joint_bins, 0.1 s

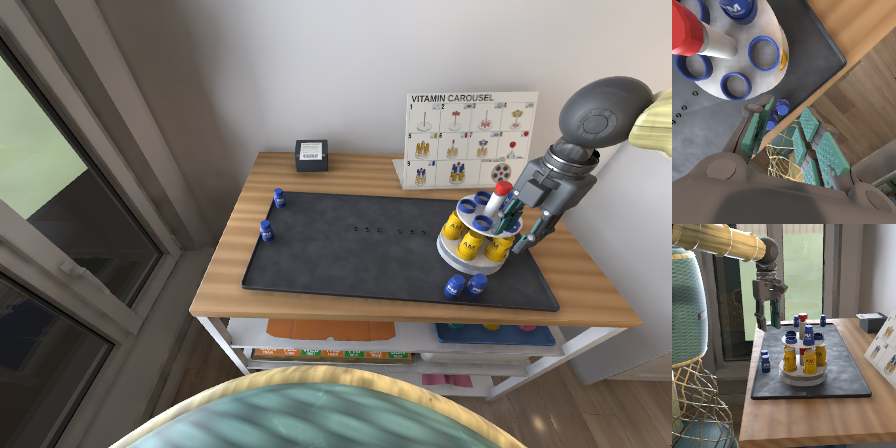R joints 140 52 51 127 116 77 110, 560 -212 994, 1 0 -100, -75 -67 0, 38. Torso joints 521. Camera 128 22 1371, 67 20 -71, 29 -96 0

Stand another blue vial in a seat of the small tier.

123 127 125 133 121 121 134 86 128
